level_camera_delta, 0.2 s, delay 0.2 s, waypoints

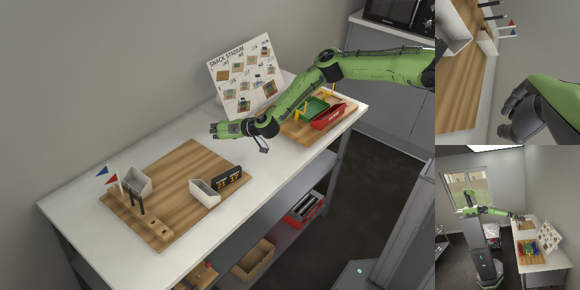R 11 886 1091, -25 64 73, -97 -12 -22, 16, tips 15 31 124, 21 63 125, 4 62 125, -12 63 121. Base. Camera 1917, 0 65 76, 100 0 0

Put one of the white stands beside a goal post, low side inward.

R501499500500501500500t500499500i500501500m500499499r500500500 B500500615
